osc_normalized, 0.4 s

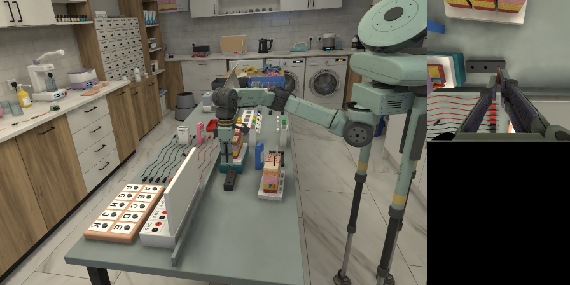R 776 78 128, 1 0 -100, 24 97 0, 6. Base. Camera 850 1077 631, -2 -92 -39, -100 5 -6

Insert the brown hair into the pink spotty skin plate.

[-0.468, 0.037, 0.379, 0.000, 0.000, 0.000, 1.00, 0.000, 0.000, 0.000]
